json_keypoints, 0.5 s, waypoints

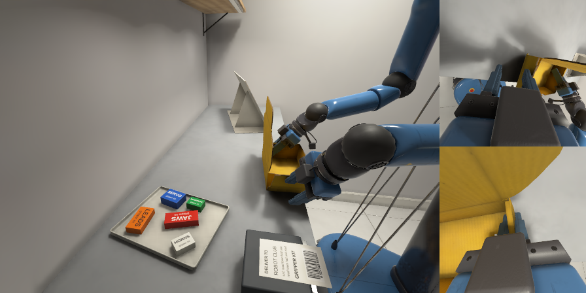R 528 -99 28, 66 3 -75, 6 -100 1, 13. L 487 227 85, 36 -46 -81, 16 -83 53, 45. Base. Camera 594 693 423, 16 -89 -44, -98 -18 0
{"right": {"points": [449.2, -102.7, 117.7, 527.3, -82.0, 27.4, 529.3, -115.0, 27.6]}, "left": {"points": [443.5, 281.9, 182.3, 491.8, 200.0, 102.0, 481.6, 254.4, 67.1]}, "base": [0.0, 0.0, 0.000]}

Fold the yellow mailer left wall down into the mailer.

{"right": {"points": [447.9, -103.2, 104.5, 527.3, -87.3, 15.2, 528.7, -110.9, 15.3]}, "left": {"points": [458.4, 220.6, 202.4, 506.7, 139.4, 121.5, 501.7, 195.8, 88.4]}, "base": [0.0, 0.1, 0.000]}
